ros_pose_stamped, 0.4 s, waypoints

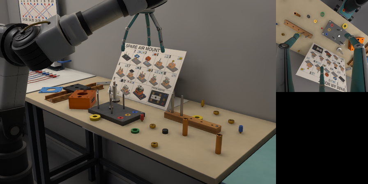R 557 -186 312, 0 0 -100, 0 100 0, 175, tips 0 -96 200, 83 48 200, -83 48 200. Base. Camera -414 -1046 532, 70 65 -31, 68 -73 -1
pose: {position: {x: 0.5575, y: -0.1856, z: 0.3122}, orientation: {x: 0.000, y: -1.000, z: -0.001, w: 0.000}}
gripper: {position: 0.1749}
thumb: {thumb_x: 0.0000, thumb_y: -0.0962, thumb_z: 0.1996}
index: {index_x: 0.0832, index_y: 0.0479, index_z: 0.1996}
middle: {middle_x: -0.0832, middle_y: 0.0480, middle_z: 0.1996}
base: {forward: 0.0000, left: 0.0000, turn_left: 0.000}

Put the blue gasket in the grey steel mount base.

pose: {position: {x: 0.5572, y: -0.1874, z: 0.3116}, orientation: {x: 0.000, y: -1.000, z: -0.002, w: 0.001}}
base: {forward: -0.0016, left: 0.0045, turn_left: 0.020}
